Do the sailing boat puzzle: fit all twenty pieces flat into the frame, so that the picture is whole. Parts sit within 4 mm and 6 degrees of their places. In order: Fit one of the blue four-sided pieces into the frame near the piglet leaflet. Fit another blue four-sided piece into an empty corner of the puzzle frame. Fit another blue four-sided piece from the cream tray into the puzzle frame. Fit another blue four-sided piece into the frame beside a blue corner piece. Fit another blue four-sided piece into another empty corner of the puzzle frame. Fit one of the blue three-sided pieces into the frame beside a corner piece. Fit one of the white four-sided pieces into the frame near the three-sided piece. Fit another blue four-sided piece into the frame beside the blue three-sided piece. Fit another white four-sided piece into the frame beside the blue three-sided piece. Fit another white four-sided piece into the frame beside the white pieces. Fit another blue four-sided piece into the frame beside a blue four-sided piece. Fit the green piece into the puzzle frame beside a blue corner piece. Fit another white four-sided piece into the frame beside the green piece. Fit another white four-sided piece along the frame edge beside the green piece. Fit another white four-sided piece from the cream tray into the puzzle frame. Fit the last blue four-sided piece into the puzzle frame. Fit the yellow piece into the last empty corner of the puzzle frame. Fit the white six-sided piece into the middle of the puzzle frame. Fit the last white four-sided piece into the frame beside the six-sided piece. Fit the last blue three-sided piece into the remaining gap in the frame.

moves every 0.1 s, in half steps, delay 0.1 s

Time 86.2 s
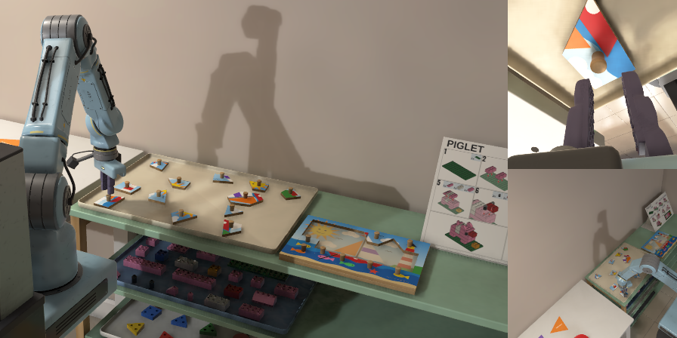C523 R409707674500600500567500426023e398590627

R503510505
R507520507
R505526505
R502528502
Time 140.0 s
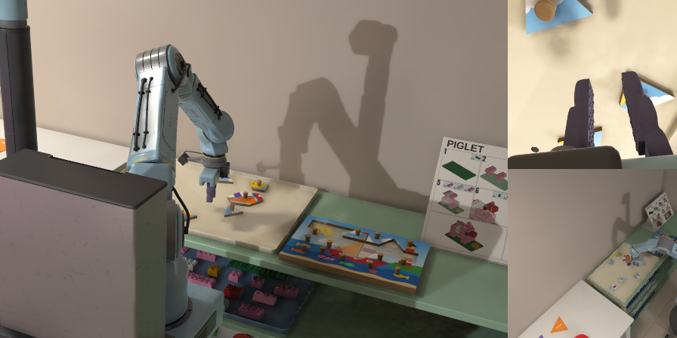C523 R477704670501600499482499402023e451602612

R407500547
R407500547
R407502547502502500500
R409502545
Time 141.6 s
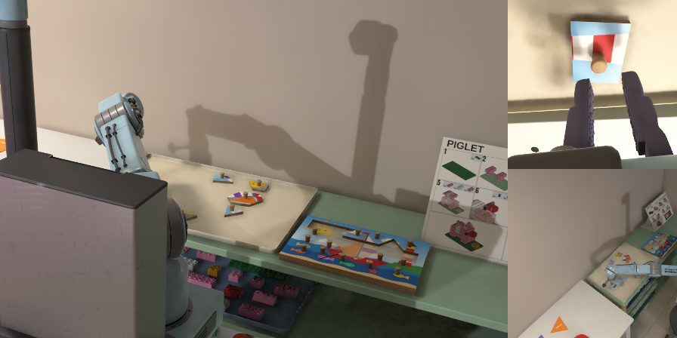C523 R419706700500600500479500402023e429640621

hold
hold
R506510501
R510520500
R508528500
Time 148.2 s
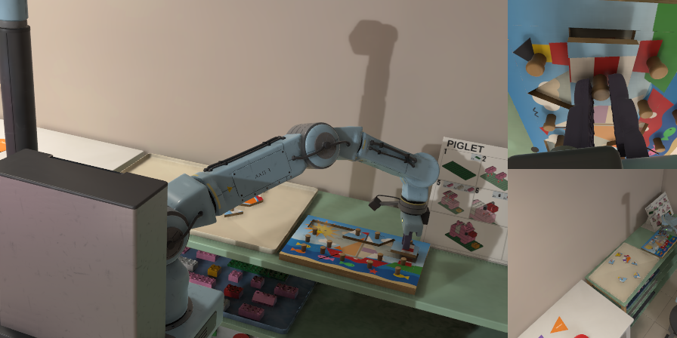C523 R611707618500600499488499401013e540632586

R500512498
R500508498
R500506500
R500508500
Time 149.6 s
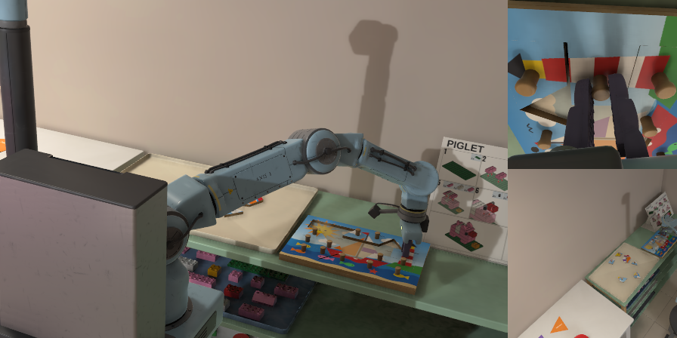C523 R611711617500600499488499401021e541634585

hold
R500498500
R500494502
R501490504
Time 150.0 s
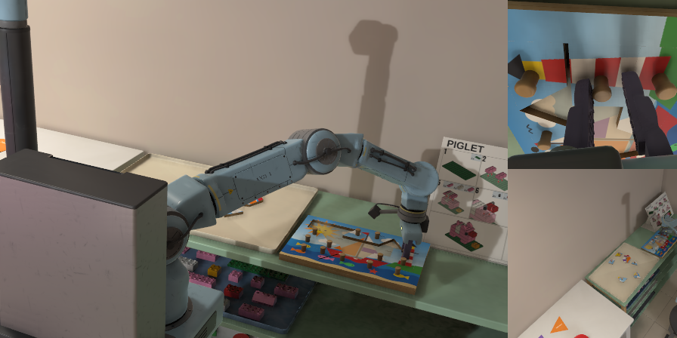C523 R611711617500600499488499401023e541634585

R502484502
R495478503500502500500
R489470506500504500500
R475470515500506502500
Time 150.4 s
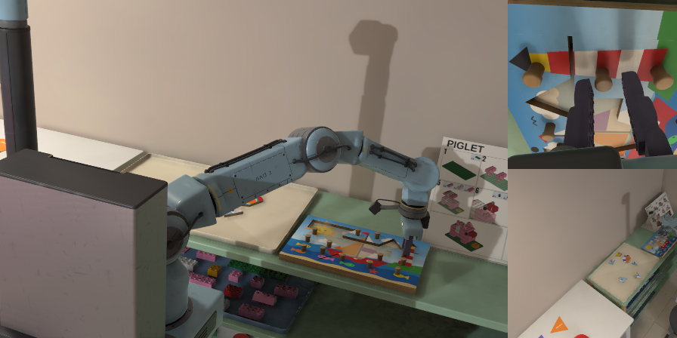C523 R610706618500600499487499401023e539631586

R458480524501512504500
R442490535501518506500
R425496546500520508500
R416498555502524509500
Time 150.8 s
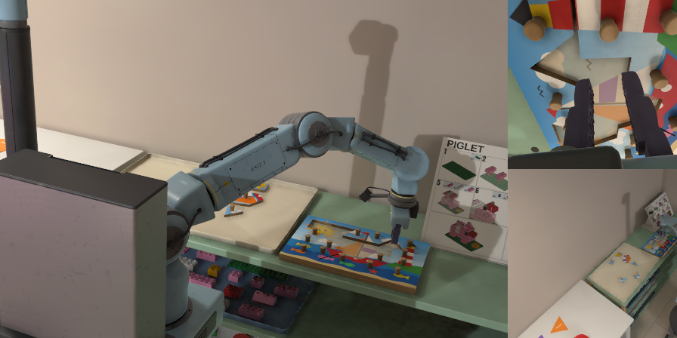C523 R598703626496600500475499403023e532623591

R415500557502526509500e447476540
R415500558502526509500
R412500562504526509500
R414498562504526509500
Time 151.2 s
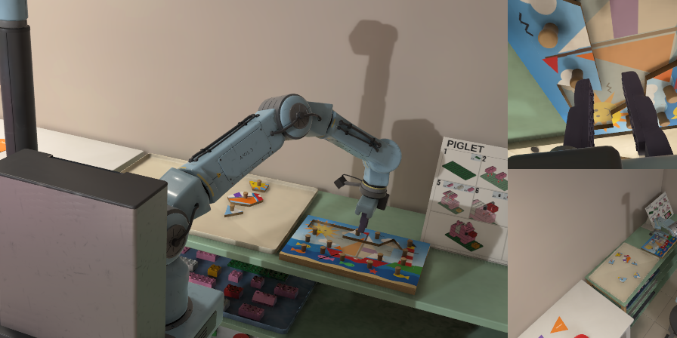C523 R581703637491599504458500409023e520618599

R416500563504524509500
R418500563504524509500
R418498565505526507500
R419500567505526507500
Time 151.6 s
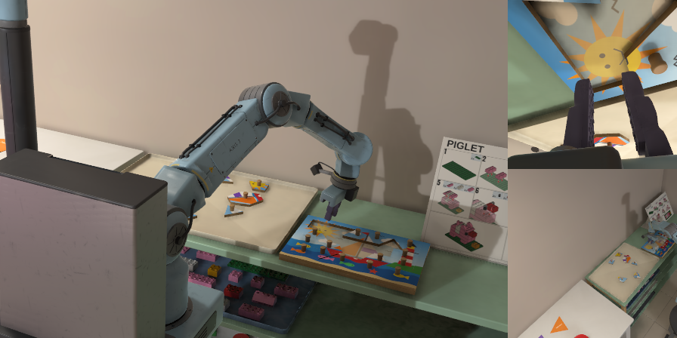C523 R563703651486598510441500419023e509615606

R421500568505526507500
R425500567507526507500
R425500569507524505500
R425500571507526505500
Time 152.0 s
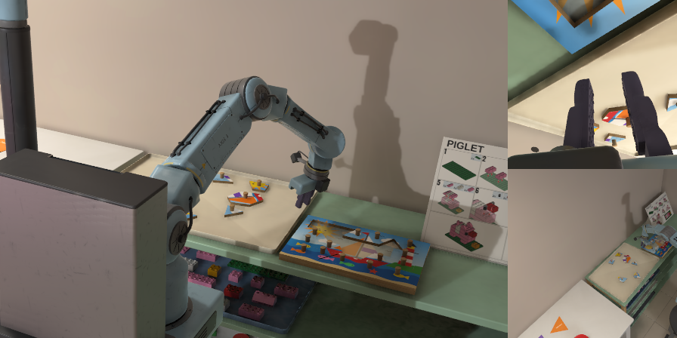C523 R546703667483597518426500432023e499615611

R427500569507526505500
R431500568507526505500
R431500572509526506500
R431498572509526504500
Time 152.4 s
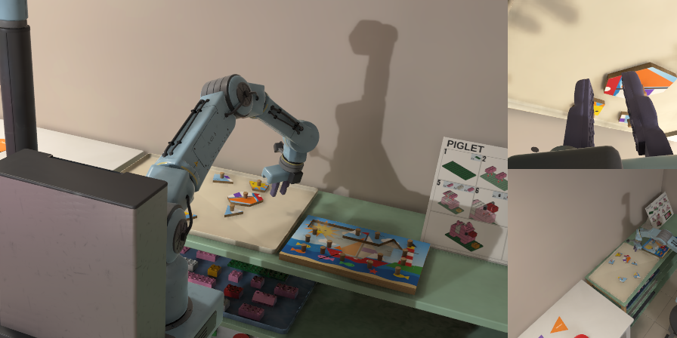C523 R530703682484595526414500448023e488617616

R433498570507526504500
R437500571507524504500
R439502571510526502500
R441500570510526502500
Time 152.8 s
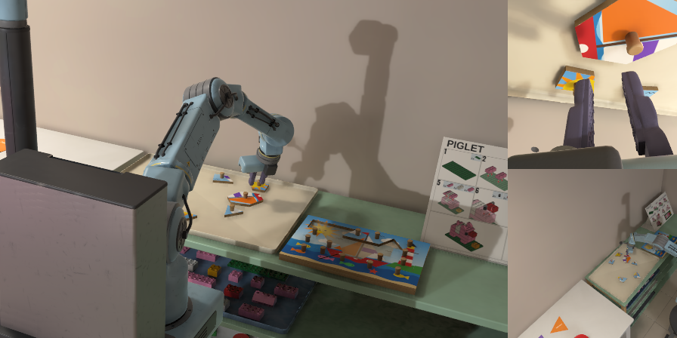C523 R515703698487593535406500466023e477622620

R442498568510526502500
R444500568510526502500
R446498567510526502500
R450500566508524500500
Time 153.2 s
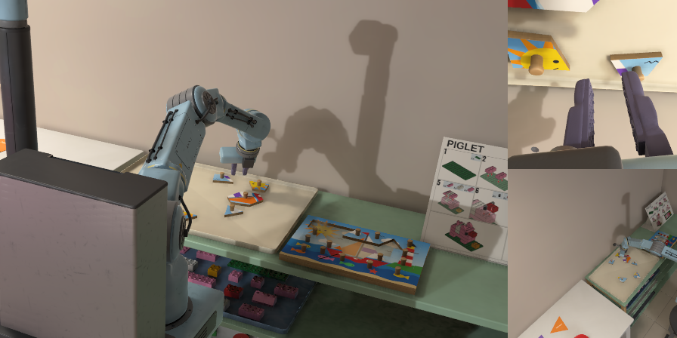C523 R502703713493590543401500486023e468631624

R456500558508522500500
R464502548508518500500
R475506536506514499500
R484510521504510499500
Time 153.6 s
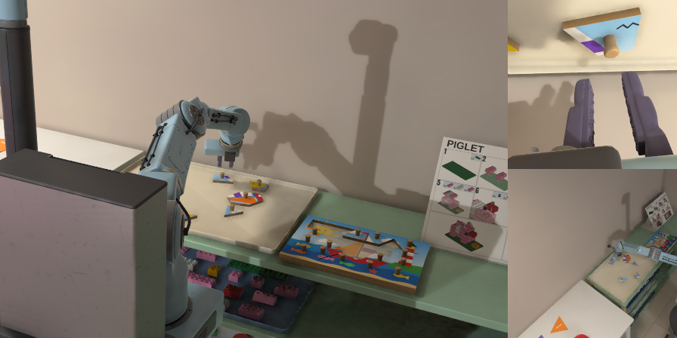C523 R493703725500587549400500501023e464641626

R492512511
R499510504
hold
hold
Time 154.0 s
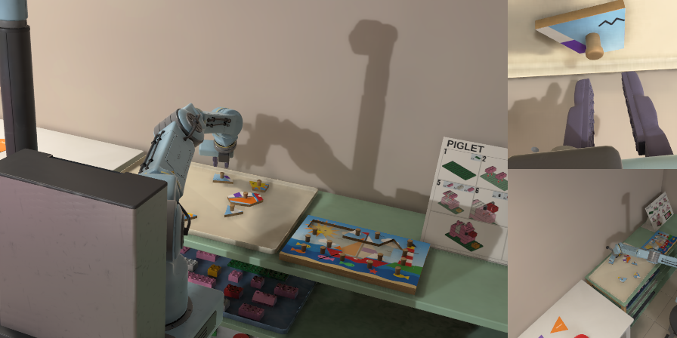C523 R492705728502587550400500504023e464644626

hold
R499510496
R500520490
R500526492
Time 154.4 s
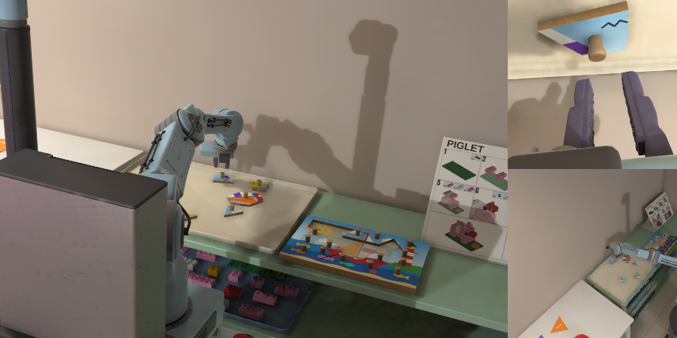C523 R491707727502586550400500504023e463644626

R501528496
R500522500
R500514500
R500506500
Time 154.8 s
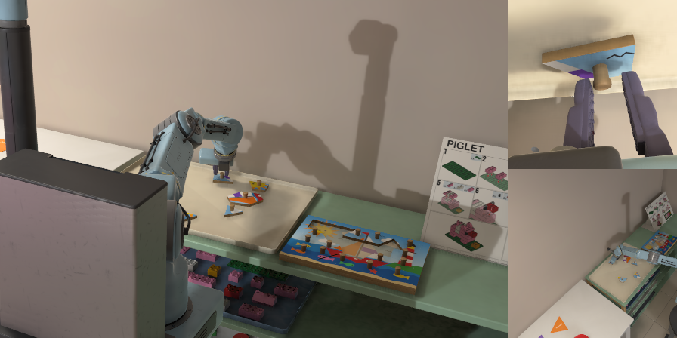C523 R491712726502586550400500504023e463646627

hold
R500500500500500500487
hold
hold
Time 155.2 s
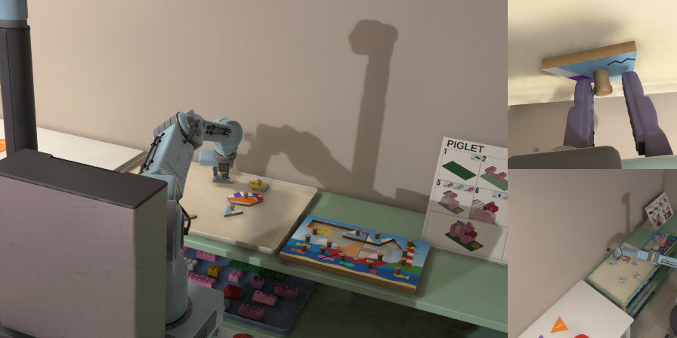C523 R491712726502586550400500504019e463646627

hold
R500498500
R500486500500500500497
R500472500500500500497
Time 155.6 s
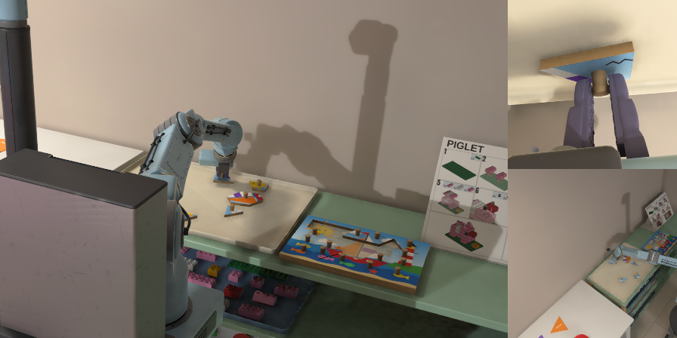C523 R491711726502586550400500504013e463645627

R500460500500500500506
R500458500
R500462500
R500476500
